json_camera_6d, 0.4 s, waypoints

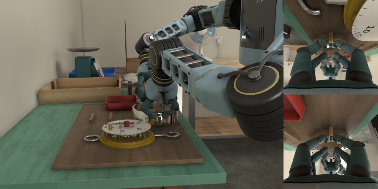R 33 15 1018, 7 90 -44, 100 -4 9, 19, tips 19 -18 130, 19 17 129, -19 17 129, -19 -16 130. L 47 45 875, -5 64 76, -100 3 -9, 18, tips 19 18 130, 19 -17 129, -19 -17 129, -19 16 130. Base. Camera 290, -2 -98 -21
{"right": {"position": [0.033, 0.015, 1.018], "rotation": [-0.064, 0.441, 0.895, 0.995, -0.039, 0.091], "gripper": 0.019, "thumb": [0.019, -0.018, 0.130], "index": [0.019, 0.017, 0.129], "middle": [-0.019, 0.017, 0.129], "ring": [-0.019, -0.016, 0.130]}, "left": {"position": [0.047, 0.045, 0.875], "rotation": [0.084, 0.765, -0.638, -0.995, 0.034, -0.090], "gripper": 0.018, "thumb": [0.019, 0.018, 0.130], "index": [0.019, -0.017, 0.129], "middle": [-0.019, -0.017, 0.129], "ring": [-0.019, 0.016, 0.130]}, "base": [0.000, 0.000, 0.000]}

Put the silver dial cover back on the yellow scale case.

{"right": {"position": [0.034, 0.019, 1.019], "rotation": [-0.063, 0.440, 0.896, 0.995, -0.041, 0.090], "gripper": 0.018, "thumb": [0.019, -0.014, 0.131], "index": [0.019, 0.014, 0.131], "middle": [-0.019, 0.015, 0.131], "ring": [-0.019, -0.014, 0.131]}, "left": {"position": [0.047, 0.049, 0.876], "rotation": [0.084, 0.764, -0.639, -0.995, 0.035, -0.089], "gripper": 0.019, "thumb": [0.019, 0.015, 0.131], "index": [0.019, -0.015, 0.131], "middle": [-0.019, -0.016, 0.131], "ring": [-0.019, 0.015, 0.131]}, "base": [0.000, 0.000, 0.000]}
